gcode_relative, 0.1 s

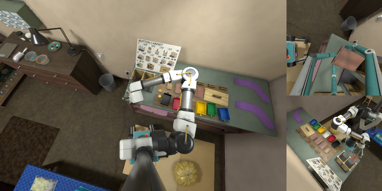R 442 74 87, 34 22 -92, 86 -46 21, 57, tips 0 4 195, 44 25 200, -44 24 199. Base. Camera 98 -9 1030, 35 -3 -94, -9 -100 0

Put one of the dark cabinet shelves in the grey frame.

G91 G1 X3.8 Y-2.3 Z-2.0 A0.0 B0.0 C0.0 S41.5
